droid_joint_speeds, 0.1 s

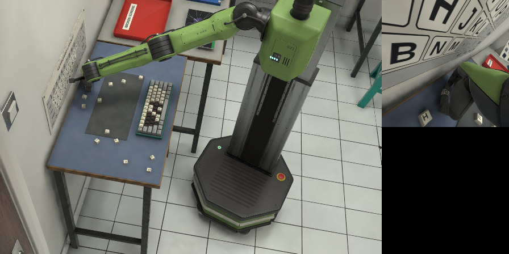R joints 38 49 18 -75 99, 329 -715 -4, 0 0 -100, -72 -69 0, 4, tips 18 32 106, 18 60 108, 6 43 71, -10 40 63. Torso joints 718. Base. Camera 1401 170 1517, -58 -21 -79, -46 88 10

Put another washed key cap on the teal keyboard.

[0.00, 0.00, 0.00, 0.00, 0.00, 1.00, 0.000, 0.000, 0.000, 0.000, 0.000, 0.000, 0.000, 0.000, 0.000, 0.000, 0.000, -0.014, 0.000, 0.000, 0.000, 0.00]
